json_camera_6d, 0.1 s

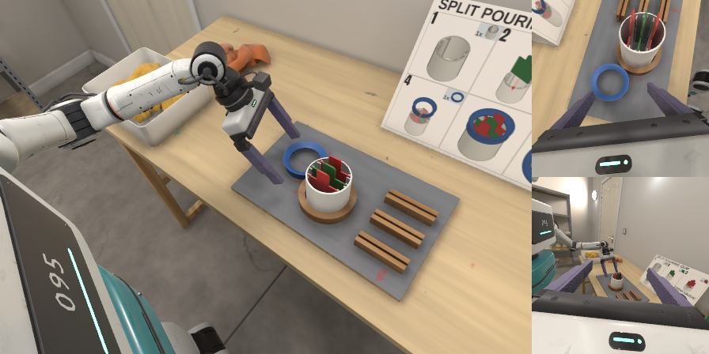R 204 151 184, -30 -70 64, 94 -33 8, 128. L 44 -49 728, 56 60 57, -32 79 -52, 124. Base. Camera 1424, -12 -58 -80
{"right": {"position": [0.204, 0.151, 0.184], "rotation": [-0.151, -0.631, -0.761, 0.941, -0.328, 0.085], "gripper": 0.128}, "left": {"position": [0.044, -0.049, 0.728], "rotation": [0.762, -0.113, -0.637, -0.319, 0.791, -0.522], "gripper": 0.124}, "base": [0.000, 0.000, 0.000]}

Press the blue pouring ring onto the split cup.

{"right": {"position": [0.204, 0.151, 0.185], "rotation": [-0.151, -0.631, -0.761, 0.941, -0.328, 0.085], "gripper": 0.128}, "left": {"position": [0.063, -0.056, 0.730], "rotation": [0.711, -0.027, -0.703, -0.447, 0.754, -0.482], "gripper": 0.124}, "base": [0.000, 0.000, 0.000]}
